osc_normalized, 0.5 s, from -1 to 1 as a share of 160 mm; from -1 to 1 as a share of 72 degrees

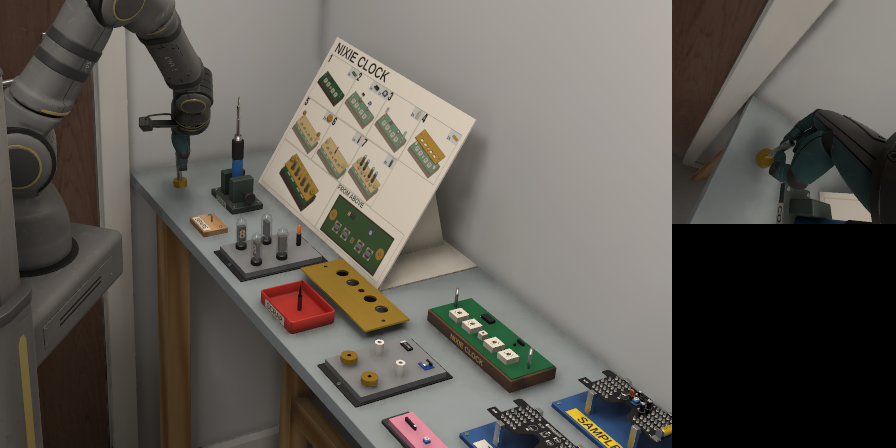R 455 -82 853, 0 0 -100, 91 43 0, 0, tips 14 29 90, 16 46 92, 6 37 56. Camera -1170 -741 1659, 87 20 -46, 25 -97 6

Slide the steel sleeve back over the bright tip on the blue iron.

[0.002, -0.004, 0.340, 0.000, 0.000, 0.000, 1.00, 0.000, 0.000, 0.000, 0.000, 0.000, 0.000, 0.000, 0.000, 0.000]
